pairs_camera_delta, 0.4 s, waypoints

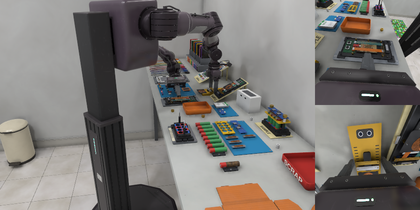R 335 -100 1525, 3 92 39, 11 38 -92, 83. L 122 -58 1456, 12 81 -58, -99 8 -9, 0. Base. Camera 1391, -3 -92 -39

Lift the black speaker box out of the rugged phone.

R: position x=+1 y=-8 z=-4 rotation rx=-0.1 ry=+0.0 rz=+0.3 | L: position x=-1 y=+15 z=-16 rotation rx=-0.9 ry=+0.5 rz=+0.2 | base forward=+0 left=+0 turn_left=+0.0
